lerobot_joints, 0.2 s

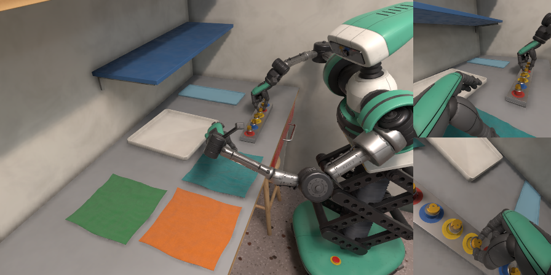R joints -18 86 33 140 62 -79 65, 421 -295 67, -13 4 -99, 96 -26 -14, 7, tips 15 29 124, 16 60 126, 7 44 66, -10 42 58, -22 41 53. L joints 65 17 -23 68 96 -88 -27, 581 34 115, -40 -54 -74, -45 82 -35, 96, tips 15 12 123, 21 -106 124, 4 -106 125, -12 -107 122, -28 -104 102. Torso joints 150. Base. Camera 582 979 760, 7 -82 -56, -100 -5 -5
{"right_j1.pos": -18.3, "right_j2.pos": 86.2, "right_j3.pos": 33.1, "right_j4.pos": 139.8, "right_j5.pos": 62.2, "right_j6.pos": -79.2, "right_j7.pos": 64.8, "right_grip.pos": 8, "right_thumb_x.pos": 14.9, "right_thumb_y.pos": 29.4, "right_thumb_z.pos": 123.9, "right_index_x.pos": 15.6, "right_index_y.pos": 59.5, "right_index_z.pos": 125.6, "right_middle_x.pos": 6.8, "right_middle_y.pos": 44.1, "right_middle_z.pos": 65.6, "right_ring_x.pos": -10.3, "right_ring_y.pos": 41.6, "right_ring_z.pos": 58.0, "right_little_x.pos": -21.6, "right_little_y.pos": 41.0, "right_little_z.pos": 52.7, "left_j1.pos": 65.0, "left_j2.pos": 17.0, "left_j3.pos": -23.4, "left_j4.pos": 68.4, "left_j5.pos": 95.6, "left_j6.pos": -87.6, "left_j7.pos": -27.2, "left_grip.pos": 100, "left_thumb_x.pos": 15.1, "left_thumb_y.pos": 12.1, "left_thumb_z.pos": 123.1, "left_index_x.pos": 21.1, "left_index_y.pos": -105.7, "left_index_z.pos": 124.2, "left_middle_x.pos": 4.0, "left_middle_y.pos": -106.2, "left_middle_z.pos": 125.3, "left_ring_x.pos": -12.5, "left_ring_y.pos": -106.9, "left_ring_z.pos": 121.5, "left_little_x.pos": -28.1, "left_little_y.pos": -104.4, "left_little_z.pos": 102.2, "t1.pos": 150.5, "forward.pos": 0.0, "left.pos": 0.0, "turn_left.pos": 0.0}

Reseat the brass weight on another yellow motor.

{"right_j1.pos": -18.4, "right_j2.pos": 85.1, "right_j3.pos": 33.2, "right_j4.pos": 140.3, "right_j5.pos": 61.4, "right_j6.pos": -79.2, "right_j7.pos": 64.0, "right_grip.pos": 0, "right_thumb_x.pos": 15.3, "right_thumb_y.pos": 35.5, "right_thumb_z.pos": 122.9, "right_index_x.pos": 16.6, "right_index_y.pos": 53.5, "right_index_z.pos": 124.2, "right_middle_x.pos": 6.7, "right_middle_y.pos": 44.0, "right_middle_z.pos": 66.2, "right_ring_x.pos": -10.5, "right_ring_y.pos": 41.9, "right_ring_z.pos": 57.7, "right_little_x.pos": -21.1, "right_little_y.pos": 40.7, "right_little_z.pos": 53.1, "left_j1.pos": 64.9, "left_j2.pos": 17.0, "left_j3.pos": -23.4, "left_j4.pos": 68.5, "left_j5.pos": 95.6, "left_j6.pos": -87.6, "left_j7.pos": -27.1, "left_grip.pos": 100, "left_thumb_x.pos": 15.1, "left_thumb_y.pos": 12.1, "left_thumb_z.pos": 123.1, "left_index_x.pos": 21.1, "left_index_y.pos": -105.7, "left_index_z.pos": 124.2, "left_middle_x.pos": 4.0, "left_middle_y.pos": -106.2, "left_middle_z.pos": 125.3, "left_ring_x.pos": -12.5, "left_ring_y.pos": -106.9, "left_ring_z.pos": 121.5, "left_little_x.pos": -28.1, "left_little_y.pos": -104.4, "left_little_z.pos": 102.2, "t1.pos": 150.5, "forward.pos": 0.0, "left.pos": -0.1, "turn_left.pos": 0.0}
